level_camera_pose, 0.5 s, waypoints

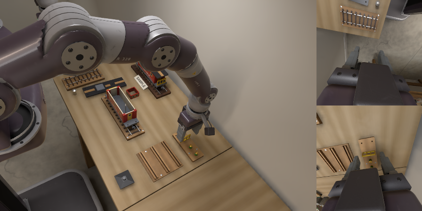R 179 706 501, -2 100 0, 84 1 54, 61. L -346 591 828, 0 100 -1, -84 0 -54, 57. Base. Camera 1563, 7 75 66, 100 -10 0
R545677375498600500584501554061 L413648457500600499416500446057 B500500500

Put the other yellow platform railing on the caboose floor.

R545684375499600500584500554061 L413648457500600500416500446057
